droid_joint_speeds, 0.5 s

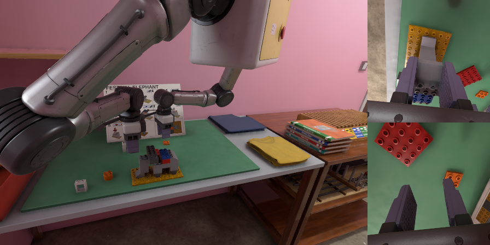R joints 19 17 -63 105 25 -97 1, 319 -28 95, 0 0 -100, 90 -43 0, 39. L joints 20 51 -66 130 37 -88 125, 266 208 152, 0 0 -100, 81 -58 0, 31. Torso joints 520. Base. Camera -194 586 486, 51 -77 -38, -83 -56 4

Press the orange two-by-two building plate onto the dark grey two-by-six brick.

[-0.12, 0.08, 0.25, -0.12, -0.02, 0.13, 0.33, 0.59, -0.01, -0.11, -0.09, 0.01, -0.11, -0.06, 0.06, 1.00, 0.000, 0.000, 0.000, 0.000]
